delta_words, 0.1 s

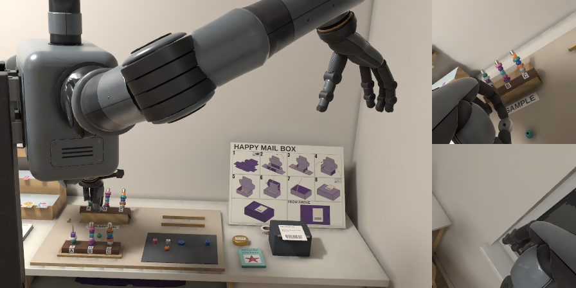R 252 176 893, 0 100 0, 92 0 40, 96, tips 17 -13 122, 29 106 123, 6 107 125, -18 107 121. L -341 664 1461, 2 100 0, 21 0 -98, 6, tips 17 -29 107, 25 -60 109, 6 -45 64, -13 -42 57. Base. Camera 782, 1 28 96, 100 -5 0

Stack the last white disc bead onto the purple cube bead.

R right 0t500500500 L left 33 up 6 near 41 ccw 2 close 6t501495498i499507497m500500500r500500500 B500500500
